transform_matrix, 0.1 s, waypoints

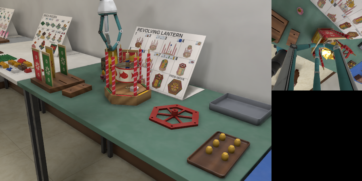R 535 -409 208, -4 -11 -99, -28 -95 12, 0, tips 0 -9 198, 4 3 199, -4 3 198. Base. Camera -477 -921 448, 87 34 -36, 37 -93 1
matrix: 0.960 -0.277 -0.039 0.535 -0.279 -0.953 -0.114 -0.409 -0.006 0.120 -0.993 0.208; gripper: 0.000; thumb: 0.000 -0.009 0.198; index: 0.004 0.003 0.199; middle: -0.004 0.003 0.198
base: 0.000 0.000 0.000

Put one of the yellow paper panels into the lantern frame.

matrix: 0.958 -0.287 -0.025 0.532 -0.288 -0.955 -0.068 -0.417 -0.004 0.072 -0.997 0.206; gripper: 0.023; thumb: 0.000 0.009 0.191; index: -0.020 -0.012 0.186; middle: 0.019 -0.011 0.186
base: 0.000 -0.001 0.000
